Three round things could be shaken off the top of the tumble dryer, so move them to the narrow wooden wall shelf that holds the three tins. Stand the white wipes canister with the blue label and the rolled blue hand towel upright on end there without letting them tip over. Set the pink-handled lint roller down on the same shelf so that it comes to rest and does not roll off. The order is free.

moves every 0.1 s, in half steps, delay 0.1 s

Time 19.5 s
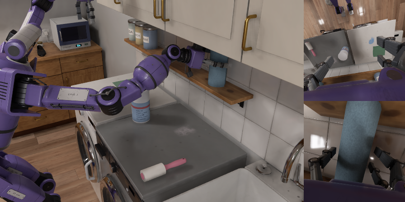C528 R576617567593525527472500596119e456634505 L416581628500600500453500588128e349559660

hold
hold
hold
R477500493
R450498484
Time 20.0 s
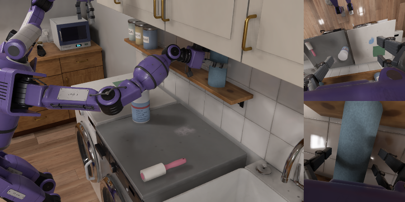C528 R576617567593525527472500596128e456633505 L416581628500600500453500588128e349559660

R426496475
R413500471498500502460
R413516465493500507460
R424536459488500515460
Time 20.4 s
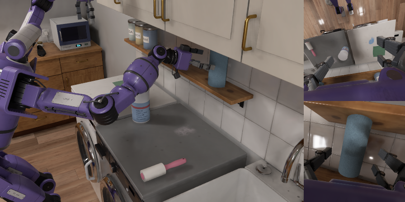C528 R559617561593526526473501596128e452635490 L416581628500600500453500588128e349559660

R451556454483502524500
R478570451480504530460e487490474
R488576452478502530460e493496487
R487578454478502530460
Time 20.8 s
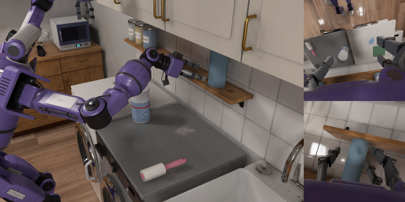C528 R550630551587545520474508596088e447633478 L416581628500600500453500588128e349559660

R484576452478504530460
R480576451478504530500
R475574453478502530500
R473576453478502530500
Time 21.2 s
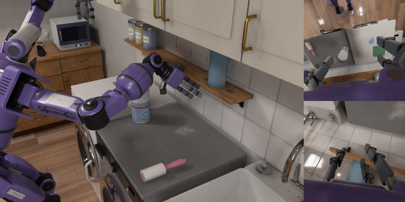C528 R546646541575565509472518594048e445632476 L416581628500600500453500588128e349559660

R469576452478504530500
R466574452478504530500
R462576451476504529500
R458576449476504529500
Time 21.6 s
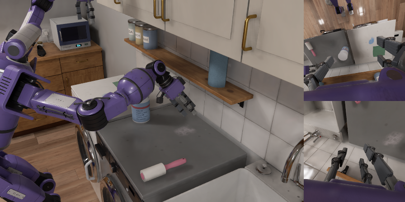C528 R539663530559580496469527591048e444632474 L416581628500600500453500588128e349559660

R454576450478502530500
R452574450478502530500
R448574449478504530500
R446574449479504528500
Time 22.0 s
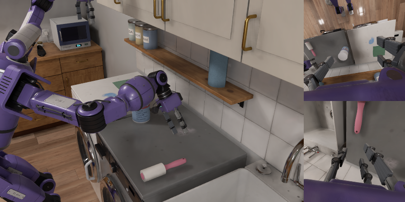C528 R528680519540589480464535586048e443633473 L416581628500600500453500588128e349559660

R445568453481502526500
R451560458483502522500
R464544467486502518500
R474530479490502513500
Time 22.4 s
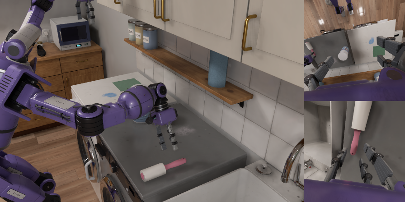C528 R517694509523591467459540582048e442635471 L416581628500600500453500588128e349559660

R487516490
hold
hold
hold
R503518492
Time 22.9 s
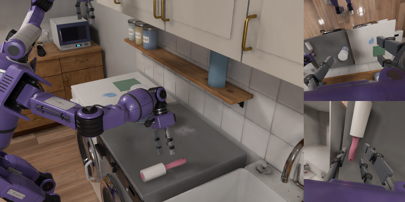C528 R514697507519591464458541581048e442636470 L416581628500600500453500588128e349559660

R508538485
R508548481500500502500
R510546481
R508542483
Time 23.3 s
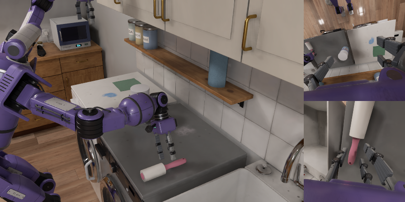C528 R516703504519591464458540581048e442639470 L416581628500600500453500588128e349559660

R506534487
R503518492
hold
hold
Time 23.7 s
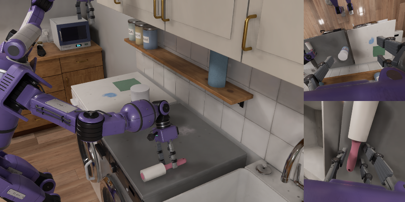C528 R517711501518592464457540581048e441641470 L416581628500600500453500588128e349559660

R500498500500500500465
hold
hold
hold
hold
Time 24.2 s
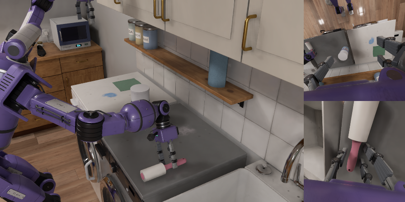C528 R517711501519592464457540581044e441641470 L416581628500600500453500588128e349559660

hold
hold
hold
R502474504502502498500
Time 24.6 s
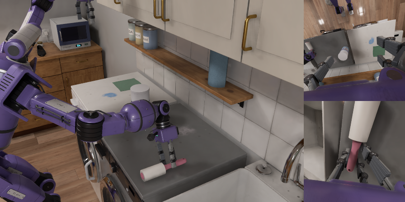C528 R517711501518591464457540581028e441641470 L416581628500600500453500588128e349559660

R501448512504504498500
R502436531512512497500
R504442551521520494500
R507446559523526493500
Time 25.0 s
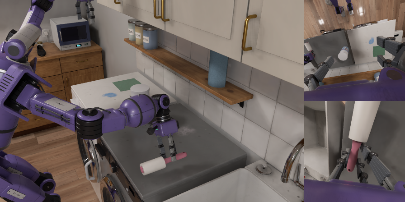C528 R517702504519593468462537585028e442638470 L416581628500600500453500588128e349559660

R509450561525526493500
R509452561525526493500
R507452561525526493500
R507454561527524493500e508506515
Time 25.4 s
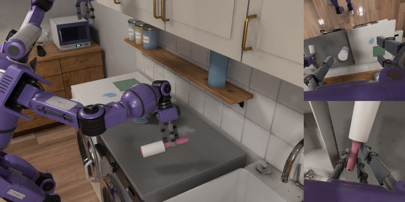C528 R519690518519596482482521596028e444637473 L416581628500600500453500588128e349559660

R509452561527524491500
R509454561525526493500
R507452561525526493500
R507452561527526493500
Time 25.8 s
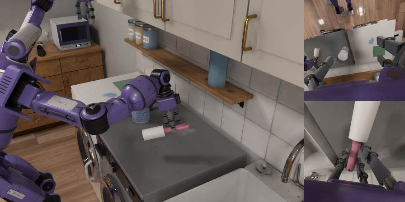C528 R521680531523597497502502600028e446637477 L416581628500600500453500588128e349559660

R507452561527526491500
R509452561525524491500
R509452561525524493500
R509450561527526493500
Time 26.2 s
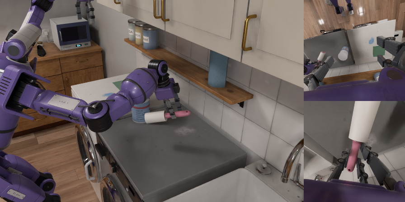C528 R523669545531595511521482596028e448637481 L416581628500600500453500588128e349559660

R507450561527526491500
R507452561527524491500
R507452561527524493500
R509452561525526493500
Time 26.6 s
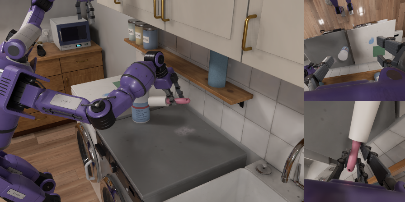C528 R524659558540589523538461584028e450637485 L416581628500600500453500588128e349559660

R509452561525526493500
R507452561527526491500
R507450559527526491500
R507450559527524491500
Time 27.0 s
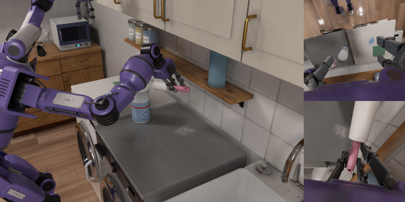C528 R526648572550581531550444566028e452637492 L416581628500600500453500588128e349559660

R509452559527524493500
R507456557525524493500
R506458551523522493500e509506541
R505468539517516494500
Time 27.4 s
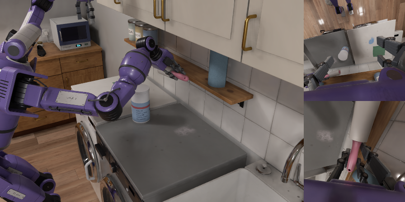C528 R528638585561571535557430543028e455637501 L416581628500600500453500588128e349559660

R503478527513510495500
R503488512
R500496502502502500500
hold
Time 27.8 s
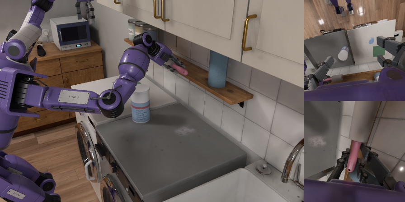C528 R529633591567566536558425531028e456638506 L416581628500600500453500588128e349559660

R500500500
R504500502
R519500510
R538502521
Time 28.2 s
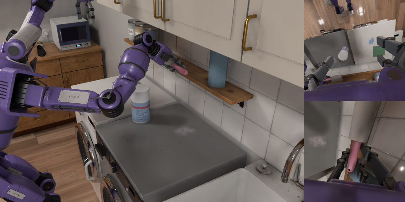C528 R529633592566566535558425531028e456638507 L416581628500600500453500588128e349559660

R554504533
R566504538502500498500
R570502539
R568502536
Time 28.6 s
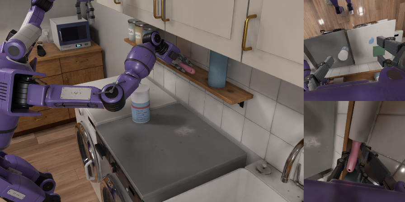C528 R541634598566566535559425531028e457635517 L416581628500600500453500588128e349559660

R557500531
R543502525
R526504515
R513508506
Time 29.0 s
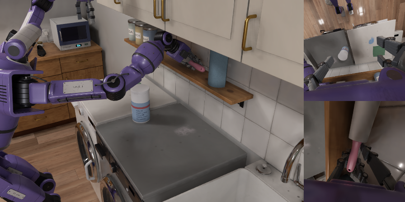C528 R553634605566566536559425531028e457630531 L416581628500600500453500588128e349559660

R506512501
R502514500
hold
hold
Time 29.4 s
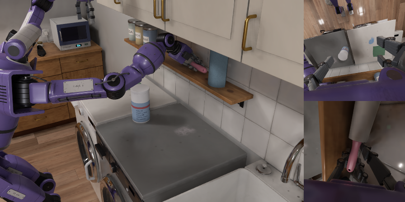C528 R555637606567565536558424530028e457630532 L416581628500600500453500588128e349559660

hold
R500504500
R500506500
hold
hold
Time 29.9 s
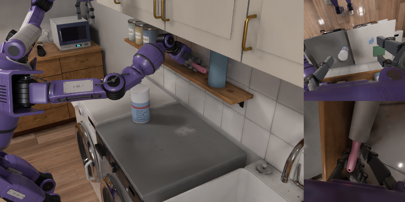C528 R555637606567565536558424530028e457631532 L416581628500600500453500588128e349559660

R500504500
R500502500498500500519
hold
hold
hold
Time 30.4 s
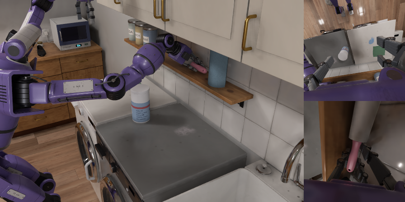C528 R555637606567565536558424530032e457631532 L416581628500600500453500588128e349560660

hold
hold
hold
hold
R487488494
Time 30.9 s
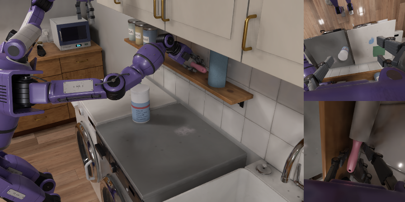C528 R555637606567565536558424530046e457631532 L416581628500600500453500588128e349560660

R473476487
R464474478e504508468
R453484472
R434490466
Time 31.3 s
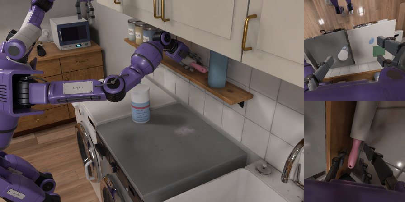C528 R550633603567565536558424530047e457632527 L416581628500600500453500588128e349559660

R419496456500500502540
R409506451503500506540
R407520455511500511540e487536420
R421540466520500517540e484548432
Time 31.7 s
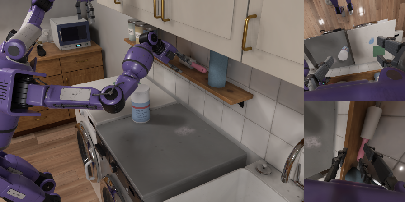C528 R533632594567565536558424529047e456637510 L416581628500600500453500588128e349559660

R438558478525500523540
R448566484529500526540
R449566486529500526540
R451564488529500526540
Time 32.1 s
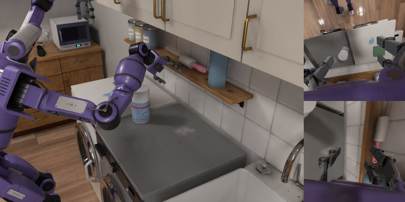C528 R518643589557566548569429515087e452648495 L416581628500600500453500588128e349559660

R451562488531502526540
R453562492531502524540
R452562494529500524540e456572465
R452558496529500524500
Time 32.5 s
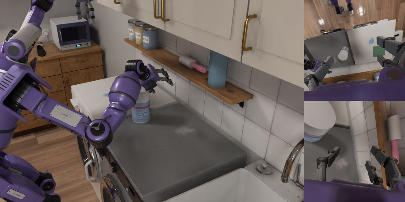C528 R507657586546563563581441499098e444662484 L416581628500600500453500588128e349559660

R452556498529500524500
R451554502529500524500
R451552504529500524500
R451550504529502524500
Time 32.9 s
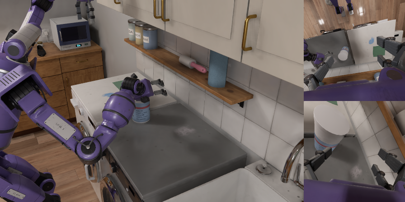C528 R496669586536554576590458487128e433677478 L416581628500600500453500588128e349559660

R451546506529502524500
R450544510529500524500
R452544512530500522500
R456540513528500521500
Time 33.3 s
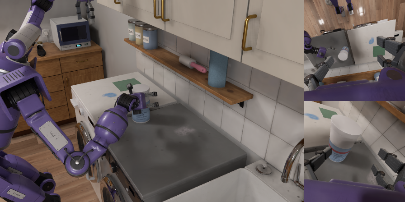C528 R485680587528541587595479479128e420692476 L416581628500600500453500588128e349559660

R458534513526500521500
R466526512520500515500e452544514
R477518509513500510500
R489510505507500505500
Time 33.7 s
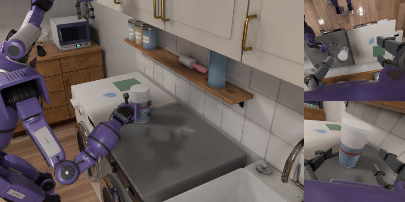C528 R476687590524528593597497476128e407703478 L416581628500600500453500588128e349559660

R498502502502500502500
hold
hold
R506504521
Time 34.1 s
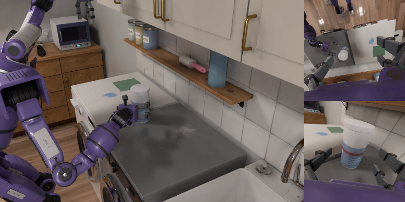C528 R475688591523526594597500476128e405705478 L416581628500600500453500588128e349559660

R511508544
R515510560
R516510564
R516510566
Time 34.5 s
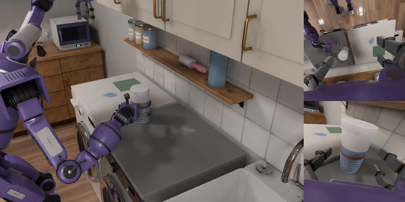C528 R477690599523526594597500476128e409706485 L416581628500600500453500588128e349559660

R515510562
R512508550
R508506535
R504502517
